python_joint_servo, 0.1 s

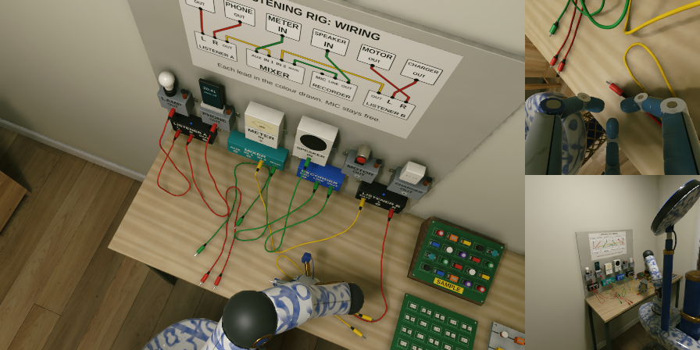R joints 13 30 -28 117 40 70 20, 379 -101 40, -3 56 -83, 4 -83 -56, 26, tips 0 -21 133, 18 10 132, -18 10 132. Torso joints 462. Base. Camera 199 -93 1282, 35 13 -93, 38 -92 1
arm.servo_j([0.225, 0.517, -0.497, 2.037, 0.701, 1.220, 0.354])
arm.gripper.move(0.026)
arm.move_thumb(0.000, -0.021, 0.133)
arm.move_index(0.018, 0.010, 0.132)
arm.move_middle(-0.018, 0.010, 0.132)
torso.move(0.462)
base.move(0.000, 0.000, 0.000)

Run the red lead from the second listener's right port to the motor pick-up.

arm.servo_j([0.198, 0.526, -0.478, 2.035, 0.703, 1.207, 0.363])
